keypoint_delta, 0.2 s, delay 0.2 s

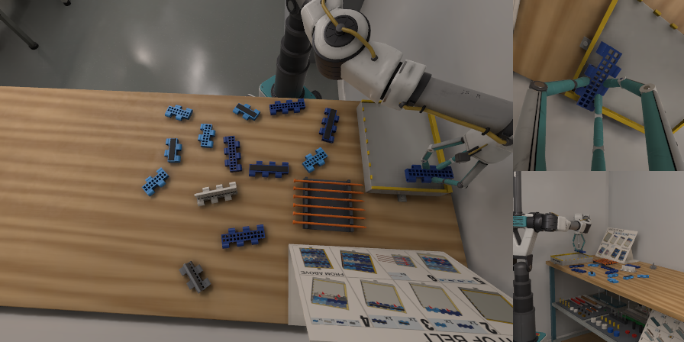R 478 600 218, 0 100 -1, 5 1 100, 24, tips 0 -24 199, 13 8 200, -13 8 199. Base. Camera 682, 0 94 34, 100 0 0

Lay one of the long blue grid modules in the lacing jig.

R501510498499500514497500485t500509497i488493495m512493495 B500500500
